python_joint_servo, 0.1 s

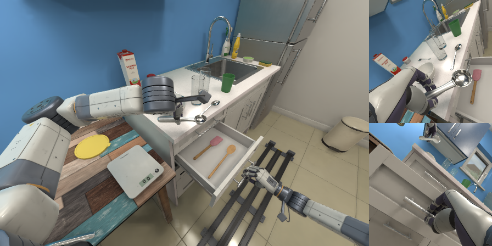R joints 43 55 -92 73 -149 -49 -154, 528 -221 35, 43 62 -65, 36 54 76, 0, tips 15 39 123, 21 53 125, 4 54 124, -12 56 120, -28 54 109. L joints 86 41 -70 128 48 -104 88, 512 121 378, 20 -5 -98, -96 -21 -19, 18, tips 15 -28 124, 24 -61 126, 6 -63 125, -10 -43 56, -22 -42 51. Torso joints 595. Base. Head 12 41. Camera 133 17 693, 74 16 -66, 21 -98 0
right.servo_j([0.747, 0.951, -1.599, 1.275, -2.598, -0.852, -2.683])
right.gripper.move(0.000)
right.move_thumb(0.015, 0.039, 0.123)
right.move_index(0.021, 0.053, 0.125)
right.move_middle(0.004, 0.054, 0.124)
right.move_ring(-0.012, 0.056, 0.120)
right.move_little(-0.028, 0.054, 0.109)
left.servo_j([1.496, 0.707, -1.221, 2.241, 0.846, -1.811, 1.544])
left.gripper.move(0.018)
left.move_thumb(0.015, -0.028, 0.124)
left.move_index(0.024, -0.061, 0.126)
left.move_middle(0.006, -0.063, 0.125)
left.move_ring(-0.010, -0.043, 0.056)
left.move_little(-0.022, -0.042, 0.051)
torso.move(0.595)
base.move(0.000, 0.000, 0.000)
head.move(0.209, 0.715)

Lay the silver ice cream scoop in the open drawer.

right.servo_j([0.746, 0.949, -1.600, 1.270, -2.595, -0.856, -2.675])
right.move_thumb(0.018, 0.068, 0.110)
right.move_index(0.020, 0.039, 0.119)
right.move_middle(0.005, 0.052, 0.122)
right.move_ring(-0.012, 0.053, 0.119)
right.move_little(-0.027, 0.050, 0.107)
left.servo_j([1.486, 0.543, -1.286, 2.166, 0.777, -1.835, 1.610])
left.gripper.move(0.004)
left.move_thumb(0.017, -0.045, 0.119)
left.move_index(0.022, -0.052, 0.123)
left.move_middle(0.006, -0.055, 0.123)
left.move_ring(-0.011, -0.042, 0.056)
left.move_little(-0.021, -0.041, 0.052)
torso.move(0.598)
